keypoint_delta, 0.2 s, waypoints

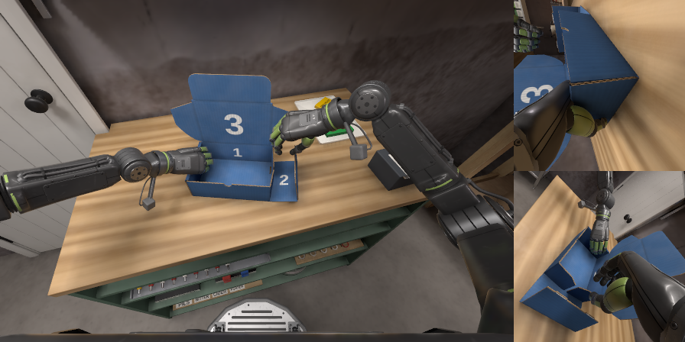R 79 408 390, -15 96 24, -99 -17 4, 20, tips 15 30 124, 21 65 125, 4 65 125, -13 65 121, -27 67 109. L -184 532 447, 1 71 71, -100 0 1, 6, tips 13 -38 124, 21 -58 124, 4 -60 125, -12 -60 121, -27 -64 109. Base. Head 0 52. Camera 560, 0 79 62, 100 0 0

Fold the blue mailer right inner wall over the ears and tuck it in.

R500500500495500501504501501t500500500i500500500m500500500r500500500 L498510498506497502494497502t502490497i500503499m500501499r500501499l500500500 B500500500 E500500
